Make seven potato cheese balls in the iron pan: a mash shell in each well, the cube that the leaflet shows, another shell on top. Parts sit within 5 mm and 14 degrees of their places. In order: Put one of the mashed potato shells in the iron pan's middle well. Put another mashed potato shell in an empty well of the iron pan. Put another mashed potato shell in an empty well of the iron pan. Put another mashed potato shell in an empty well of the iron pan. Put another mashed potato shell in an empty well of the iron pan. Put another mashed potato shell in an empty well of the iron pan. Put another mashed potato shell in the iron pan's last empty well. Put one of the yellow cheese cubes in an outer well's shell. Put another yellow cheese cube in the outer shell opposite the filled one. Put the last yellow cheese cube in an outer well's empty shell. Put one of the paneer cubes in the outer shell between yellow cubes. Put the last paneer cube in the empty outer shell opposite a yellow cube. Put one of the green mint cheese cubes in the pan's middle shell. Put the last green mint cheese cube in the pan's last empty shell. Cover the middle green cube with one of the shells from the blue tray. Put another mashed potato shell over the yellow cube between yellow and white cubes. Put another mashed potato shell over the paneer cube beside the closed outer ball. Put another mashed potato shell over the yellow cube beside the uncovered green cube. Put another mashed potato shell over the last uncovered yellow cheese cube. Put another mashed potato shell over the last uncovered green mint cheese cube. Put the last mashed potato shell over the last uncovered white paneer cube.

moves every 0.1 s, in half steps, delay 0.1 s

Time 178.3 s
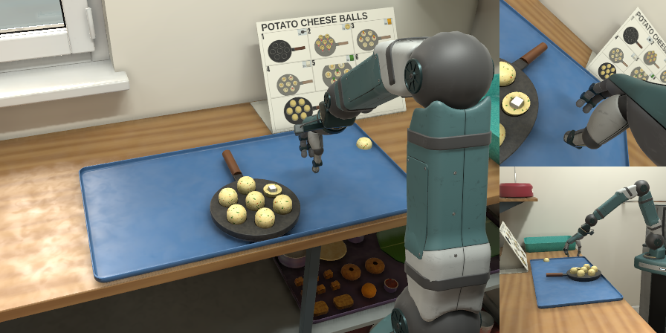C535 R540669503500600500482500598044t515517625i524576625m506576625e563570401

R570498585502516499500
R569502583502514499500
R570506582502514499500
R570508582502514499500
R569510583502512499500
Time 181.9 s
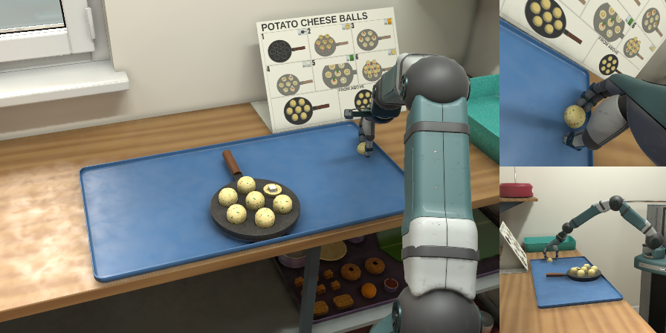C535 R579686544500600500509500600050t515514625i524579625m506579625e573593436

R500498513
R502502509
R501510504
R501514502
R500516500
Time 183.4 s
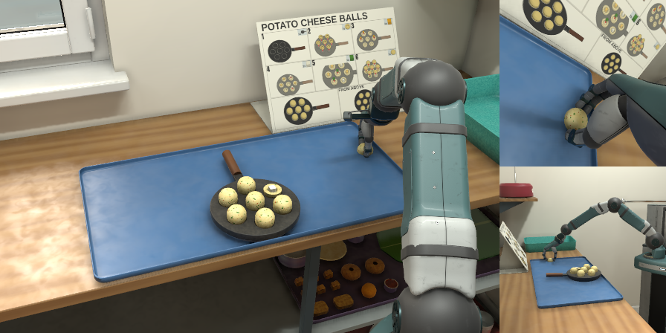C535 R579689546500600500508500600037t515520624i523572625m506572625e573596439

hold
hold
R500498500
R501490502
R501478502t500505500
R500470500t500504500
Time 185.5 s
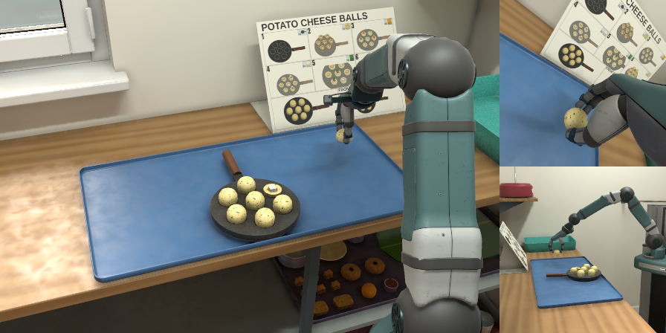C535 R559669528500600501497499600035t515522624i524571625m506572625e567580421

R412498428498482501500t501507499i499497500
R412502428498482501500
R410506429498480501500
R412510428498480501500
R412512428498480501500
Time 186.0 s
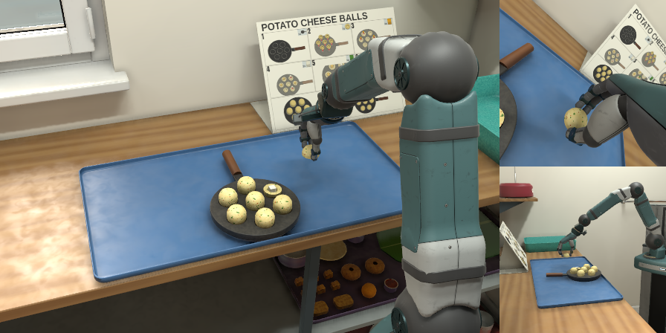C535 R537669510500600501480499598035t515522624i523571625m506572625e562573408

R412512428498478501500
R416512432500478500500
R435526450498484501500
R459540469498492501500
R479540487498496501500
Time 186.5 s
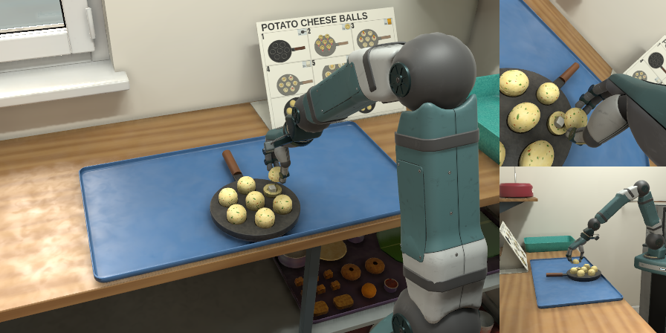C535 R518674494500600500464500593035t515522624i523571625m506572625e558570401

R491526495
R496516498
R497510500
Rt500504499m500498499
R500502500
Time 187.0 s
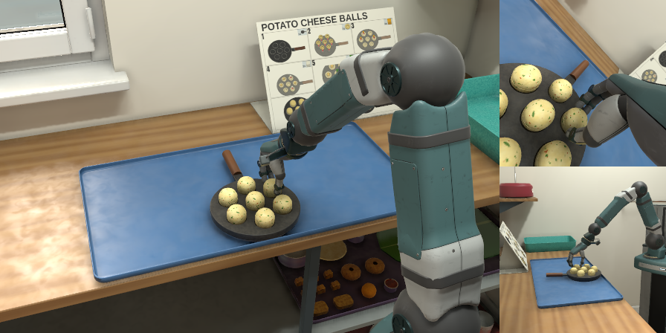C535 R516680493500600500463500593035t515522624i523571625m506572625e556572404

hold
hold
Rt501504500i500498500
Rt500501500i500499500m500499500
Rt500499500i500501500m500501500
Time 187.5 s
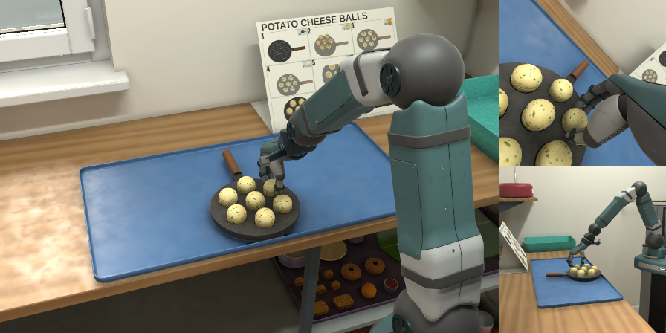C535 R516680493500600500463500593035t515521624i524571626m506571625e556572404

Rt500497500i500503500m500504500
Rt500497500i500504500m500504500
hold
Ri500502500
Rm500501500
R500496500
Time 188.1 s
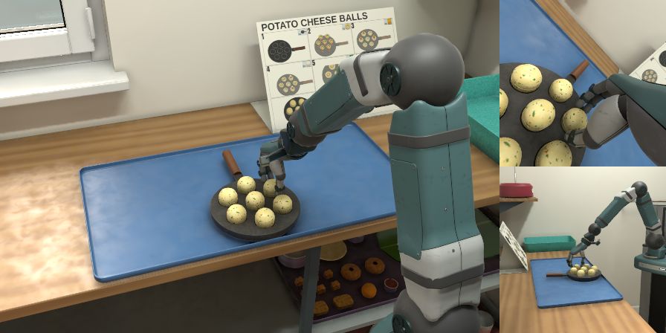C535 R516680493500600500463500593043t515518624i524576626m506576625e556572404

R500480500
R500462500
R503442495
R505428488
R513422471
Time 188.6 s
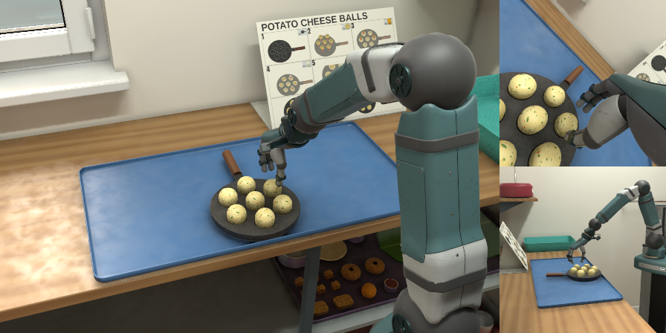C535 R517671492500600500463500593044t515518624i524576626m506576625e558570399

R518424456
R524434447
R524444447
R520456455
R515468464
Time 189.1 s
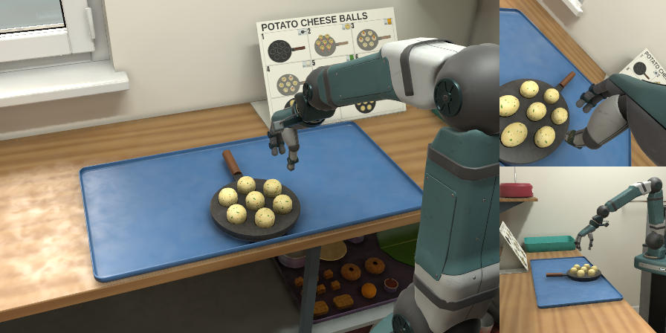C535 R522653480500600501463499593044t515518624i524576626m506576625e565566381

R509484480
hold
hold
hold
hold
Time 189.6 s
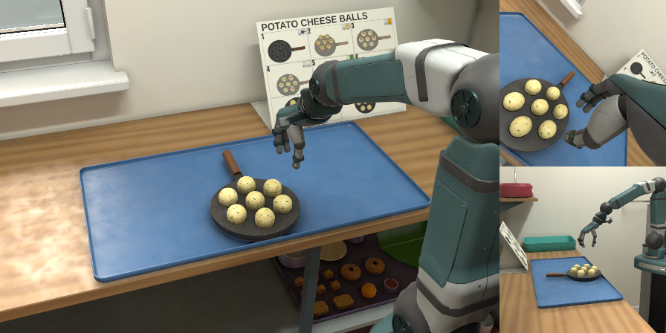C535 R523650477500600500463500593044t515518624i524576626m506576625e568566374

hold
hold
hold
hold
hold
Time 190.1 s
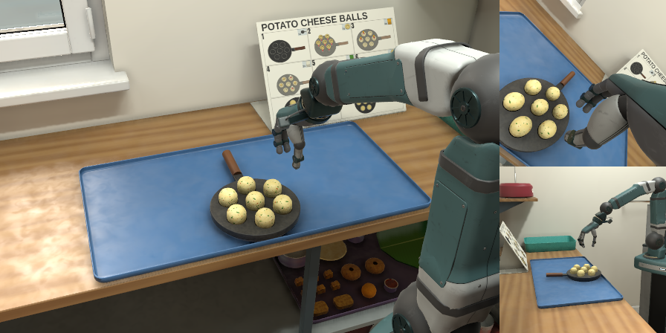C535 R523650477500600500463500593044t515518624i524576626m506576625e568566375

hold
hold
hold
hold
hold
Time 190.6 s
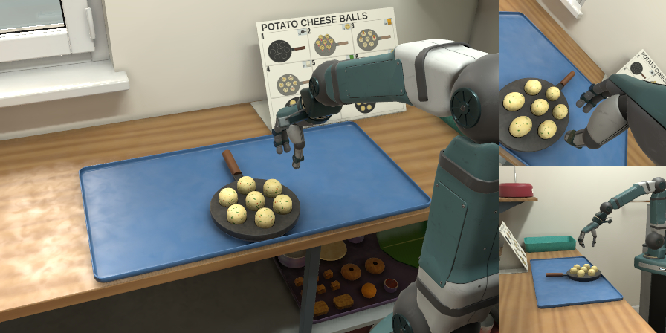C535 R523650477500600500463500593044t515518624i524576626m506576625e568566375

done
